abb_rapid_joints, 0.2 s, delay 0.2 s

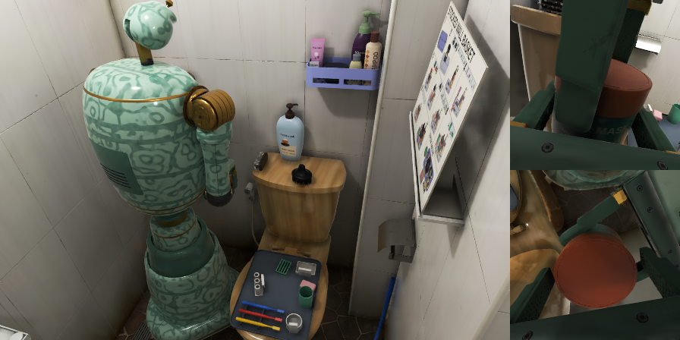R joints 1 -1 -40 105 38 -125 76, 281 -37 269, 2 -1 -100, -12 99 -1, 100. L joints -7 -2 -17 60 138 -65 52, 287 -42 238, 46 -89 0, -89 -46 -1, 76. Torso joints 325. Base. Camera -608 -885 1228, 64 49 -60, 56 -83 -7
T_ROB_R: MoveAbsJ [1.3,-0.7,-40.4,105.2,38.2,-125.0,76.4], vmax, fine, tool0;
T_ROB_R: g_MoveTo 100.0;
T_ROB_L: MoveAbsJ [-7.2,-2.5,-17.3,60.3,137.6,-65.4,52.3], vmax, fine, tool0;
T_ROB_L: g_MoveTo 76.0;
Set_torso [325.2];
Set_base [0.0,0.0,0.0];

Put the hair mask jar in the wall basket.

T_ROB_R: MoveAbsJ [9.6,5.5,-50.7,103.8,49.1,-128.4,49.5], vmax, fine, tool0;
T_ROB_L: MoveAbsJ [-7.2,-2.4,-17.3,60.2,137.7,-65.5,52.3], vmax, fine, tool0;
T_ROB_L: g_MoveTo 65.9;
